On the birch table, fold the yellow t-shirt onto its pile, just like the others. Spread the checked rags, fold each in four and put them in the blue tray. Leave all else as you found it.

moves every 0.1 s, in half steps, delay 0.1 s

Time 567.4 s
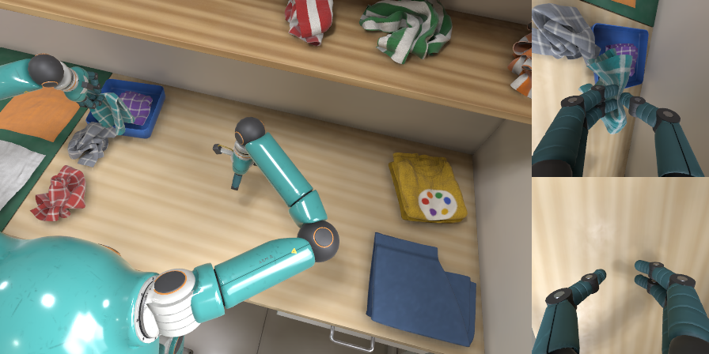C558 R496729396488599508521495598040t500471646i512528647m488528647e541690330 L390703448510584554516445582000t500508643i512491645m488491645e315672394

L498506526510498497500
L499504530510498497500
L497504530512496498500
L499506532512496498500
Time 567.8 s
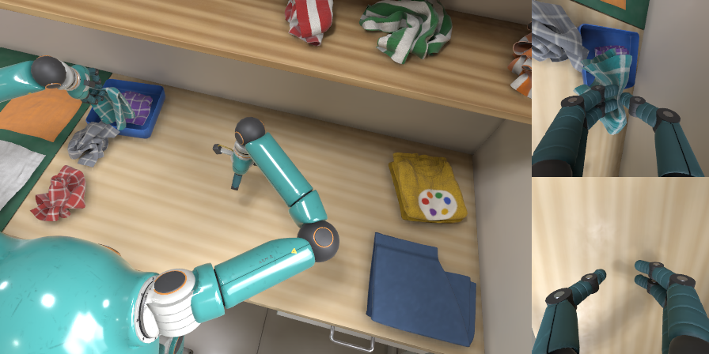C558 R496729396488599508521495598040t500471646i512528647m488528647e541690330 L390704455510578561513438577000t500508643i512491645m488491645e315674395

L500506534510498497500
L502504535510498497500
L503504537510498499500
L503506537510498499500
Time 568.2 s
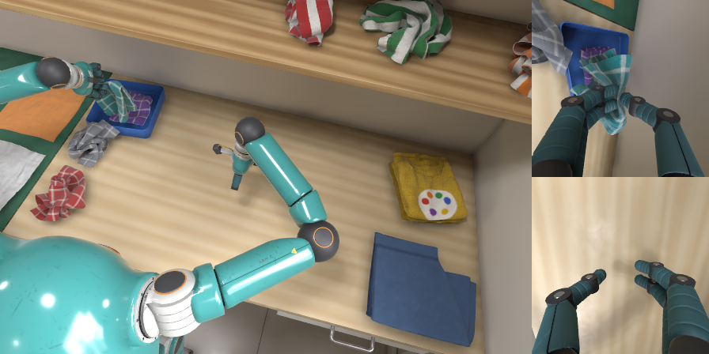C558 R496729396488599508521495598040t500471646i512528647m488528647e541690330 L390705463510574567511432573000t500508643i512491645m488491645e316676396

L506508538510500499500
L506506540510500497500
L505504542510500497500
L507504544510500499500
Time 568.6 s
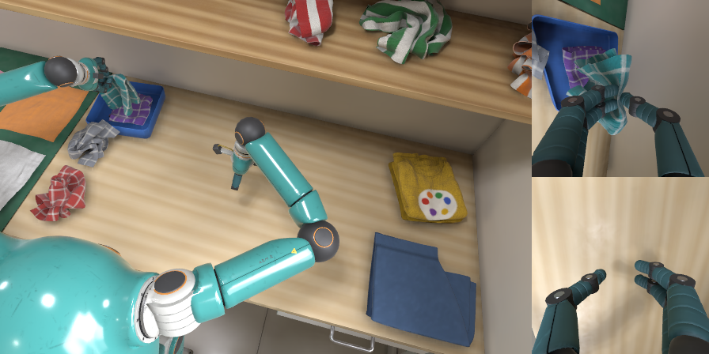C558 R496729396488599508521495598040t500471646i512528647m488528647e541690330 L391706472511569572510427568000t500508643i512491645m488491645e318679397

L507506544508500500500e518506509
L507508544506500500500e519500509
L507508544e522506510
L506508546
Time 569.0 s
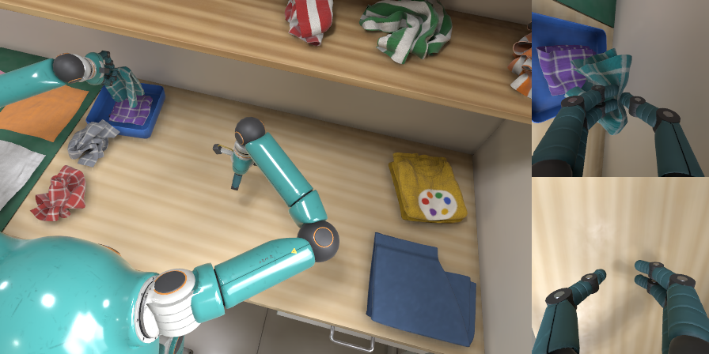C558 R496729396488599508521495598040t500471646i512528647m488528647e541689330 L393708482511565575510424565000t500508643i512491645m488491645e323680400

L507516548
L507516550
L508520548500500500500
L507520544
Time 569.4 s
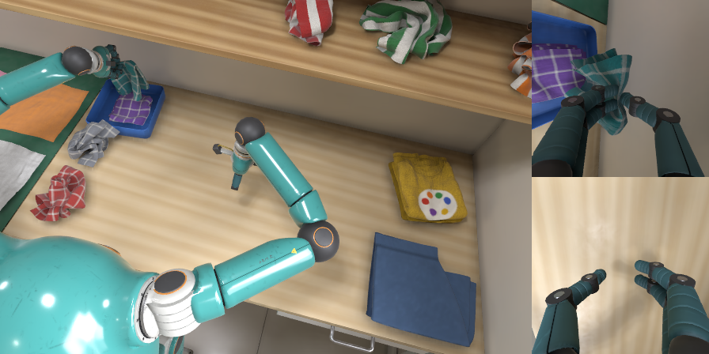C558 R496729396488599508521495598040t500471646i512528647m488528647e541690330 L395711492511566575510425565000t500508643i512491645m488491645e330683402

L505522536498500501500
L504526528
L502528520497500499500
L500530513496500499500
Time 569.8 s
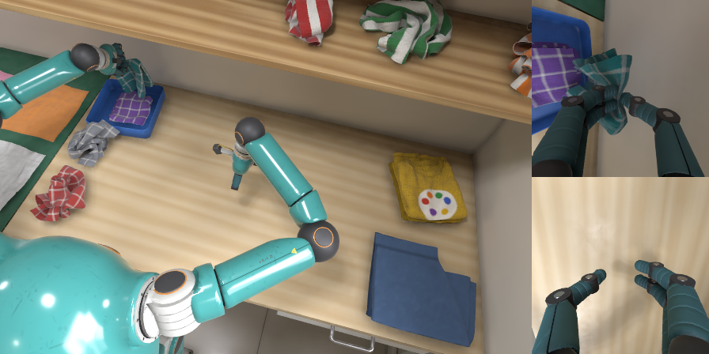C558 R496729396488599508521495598040t500471646i512528647m488528647e541690330 L396717499511567573510426566000t500508643i512491645m488491645e335685404

L502532506494500500500
L501532497492500502500
L498530488492500502500
L495528478490500501500
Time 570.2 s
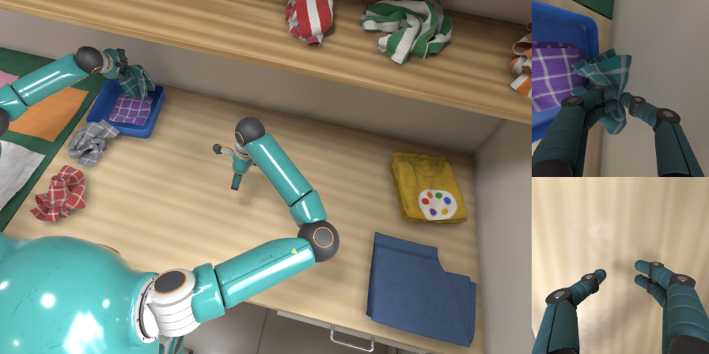C558 R496729396488599508521495598040t500471646i512528647m488528647e541690330 L396723499510571570511429570000t500508643i512491645m488491645e337687405

L496528472488500502500
L495526470488500502500
L495528470486500502500
L495532470486500502500
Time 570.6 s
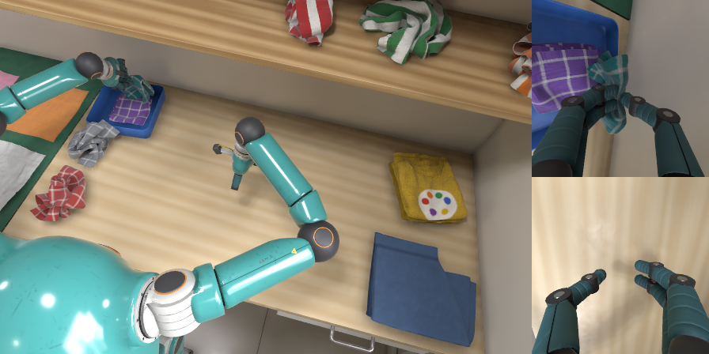C558 R496729396488599508521495598040t500471646i512528647m488528647e541690330 L394730492509577563511437576000t500508643i512491645m488491645e334689404

L497534471484500501500
L496534472482500502500
L497532471484500503500t500477487
L497532471484500503500
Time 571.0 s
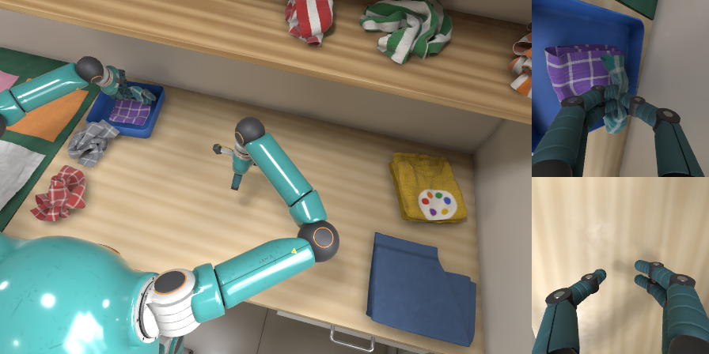C558 R496729396488599508521495598040t500471646i512528647m488528647e541690330 L394737486508584553513446583000t500508643i512490645m488491645e334691404

L496530472484500503500
L496530474484500503500t500477486m500519490
L497528476486500502500i500520490
L495524478488500502500
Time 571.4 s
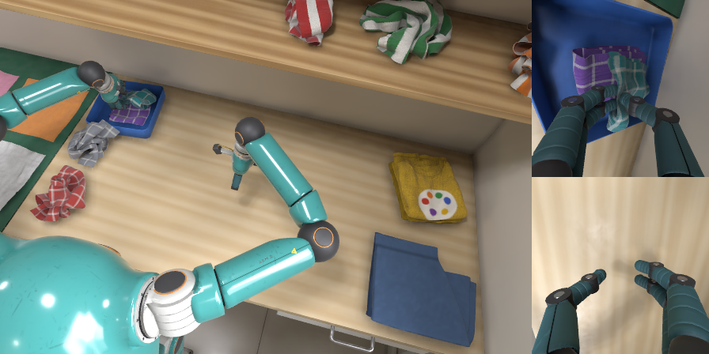C558 R496729396488599508521495598040t500471646i512528647m488528647e541690330 L393744480506590543513456589000t500507643i512490645m488491645e334693404

L496518480492500500500
L497516482492500500500
L497516484
L500514485494500502500e497498499
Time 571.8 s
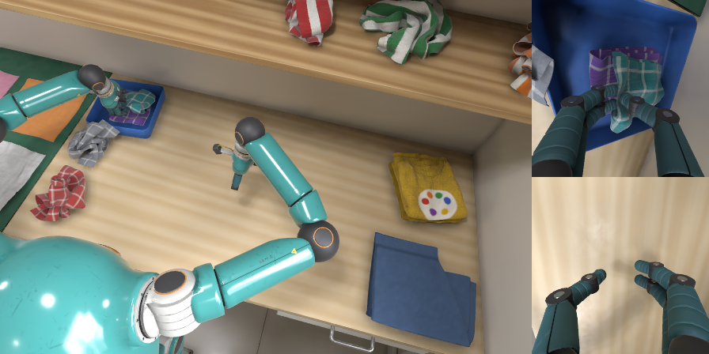C558 R496729396488599508521495598040t500471646i512528647m488528647e541690330 L392748476506592538514461591000t500507643i512490645m488491645e332694403

L498512488494500502500e500496500
L499508490496500499500
L497510490496500499500
L498508492
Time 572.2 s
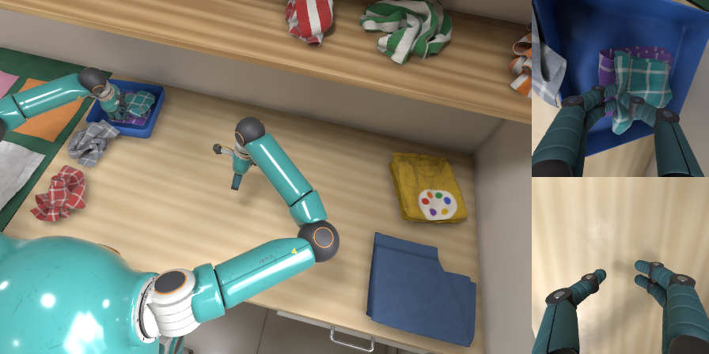C558 R496729396488599508521495598040t500471646i512528647m488528647e541690330 L392750473505593535514464592000t500507643i512490645m488491645e332694403

L498504494
L499502498
L500500500
hold
Lt500479488i500519491m500518491
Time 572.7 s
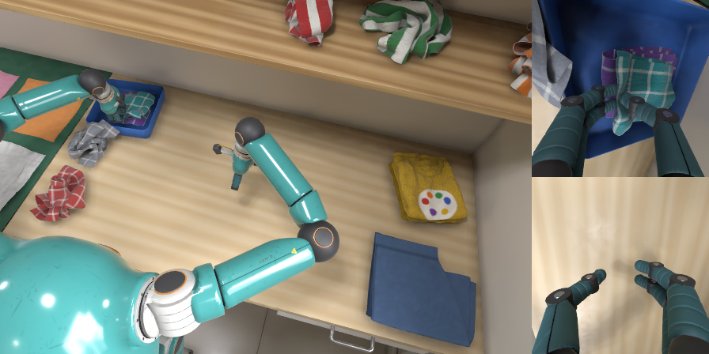C558 R496729396488599508521495598040t500471646i512528647m488528647e541690330 L391751472505594534514465593000t500507643i512490645m488491645e331694403

Lt500485492i500514494m500513494
Lt500487494i500512495m500511495
L500498500t500492497i500508497m500507497
L500496500t500502501i500500499m500499500
L500494500498500501500t500510502i500494501m500493501
L499494498496500501500t500510502
L499490496494498502500t500510502i500492501m500493501
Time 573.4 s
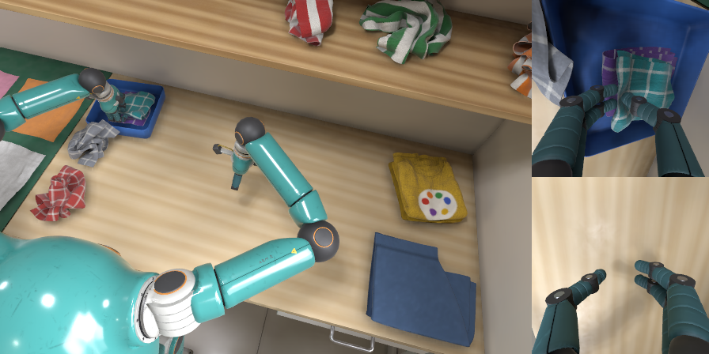C558 R496729396488599508521495598040t500471646i512528647m488528647e541690330 L391750472505594533514466593012t500515645i512486646m488486646e332693403

L501486496492498502500
L501482496490500501500i500497500
L499480496492500500500t500501500
L499478498
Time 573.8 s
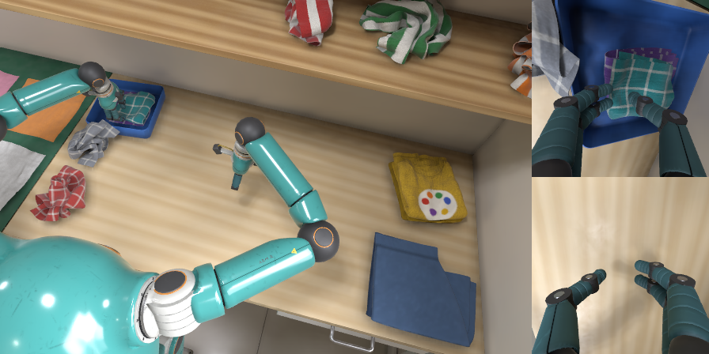C558 R496729396488599508521495598040t500471646i512528647m488528647e541690330 L391746471504596527514472595021t500520646i512481646m488482647e334691404

L498478501
L495476504
L492476507
L492476509
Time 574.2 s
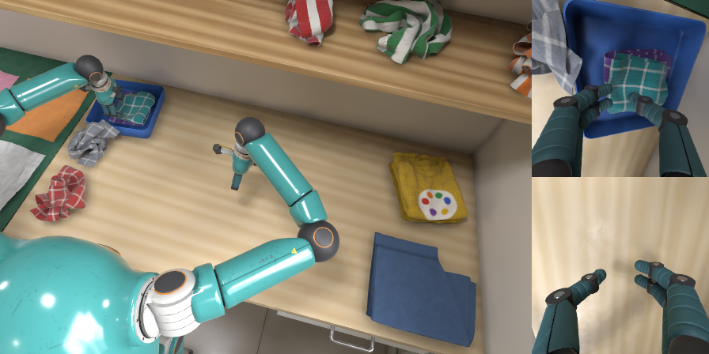C558 R496729396488599508521495598040t500471646i512528647m488528647e541690330 L390741472504596527514472595021t500520646i512481646m488482647e334689404

L490478509
L489478512
L489478512
L491478511502500499500
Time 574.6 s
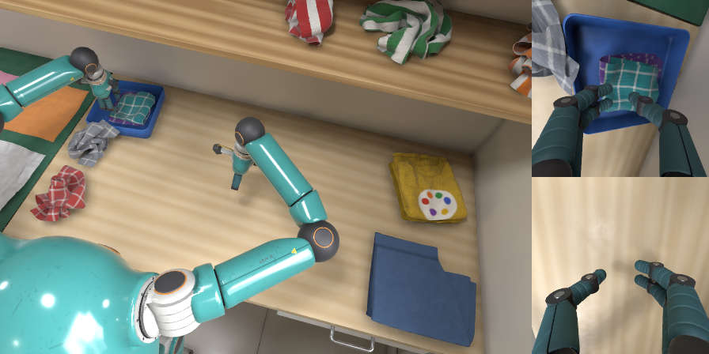C558 R496729396488599508521495598040t500471646i512528647m488528647e541690330 L388736474504596527514472595021t500520646i512481646m488482647e334687404

L491480511
L491482511
L493486511
hold
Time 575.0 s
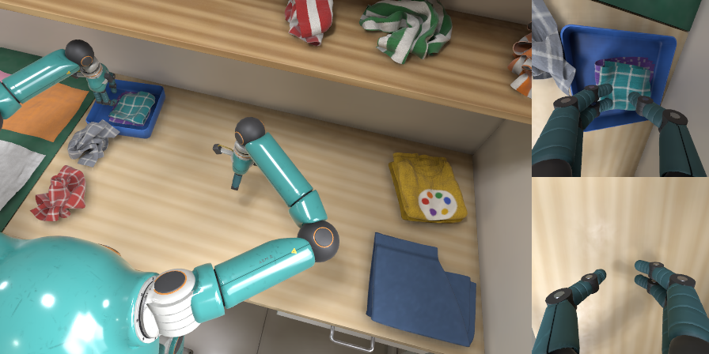C558 R496729396488599508521495598040t500471646i512528647m488528647e541690330 L386733476504596528513472595021t500520646i512481646m488482647e335685404

hold
L500500500
hold
R498500501
R493500504502496499500 L497498497503500501500
R485500507506490498500 L494498495
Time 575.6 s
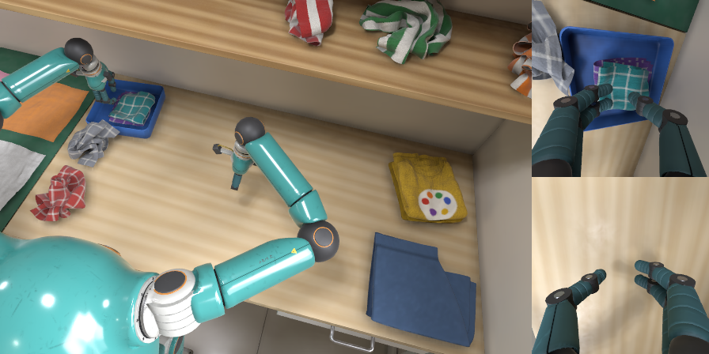C558 R495729396488599508520494598040t500471646i512528647m488528647e541690330 L386732476504596529514471595021t500520646i512481646m488482647e334685404

R480500508508488498500 L492498494
R478500509508486498500 L492498494
R476502512508486498500 L491498492
R473502513508484500500 L491498490
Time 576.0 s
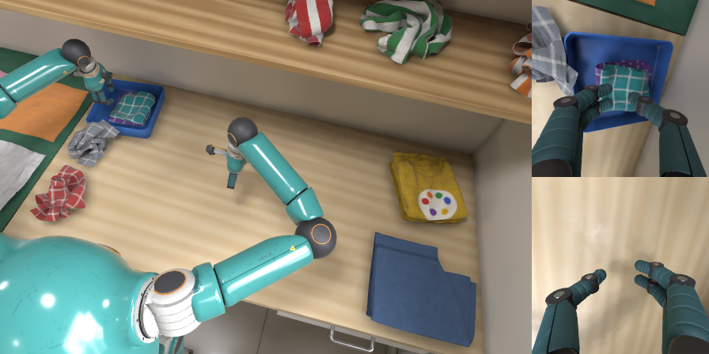C558 R490729398489599513510488599040t500471646i512528647m488528647e540691333 L384732475504596529514471595021t500520646i512481646m488482647e332685403

R469502514510482499500 L489496491502500499500
R467502516512482498500 L489496491
R465502517512482498500 L486496490
R464502518512480498500 L486498490
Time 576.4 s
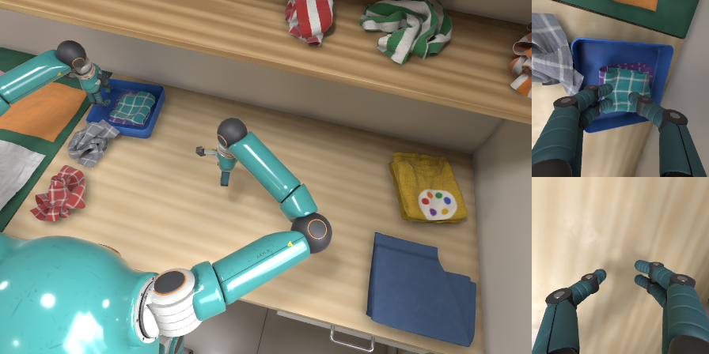C558 R484730402488598518498482598040t500471646i512528647m488528647e538692336 L382731473504595530514470594021t500520646i512481646m488482647e329684402

R462504518513480500500 L486498488500502500500
R462504518513480500500 L486496488
R458506519513478500500 L486494488502500499500
R457506522515478500500 L486496488
